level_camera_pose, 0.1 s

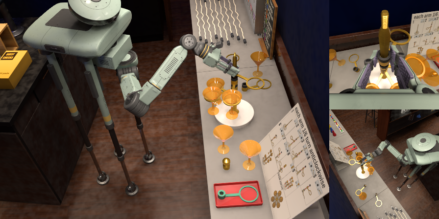R 187 1049 1279, 81 55 -21, -25 0 -97, 29. Base. Camera 2209, -9 70 71, 99 12 0
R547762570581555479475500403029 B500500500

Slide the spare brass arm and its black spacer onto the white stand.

R547766570581556479475500403000
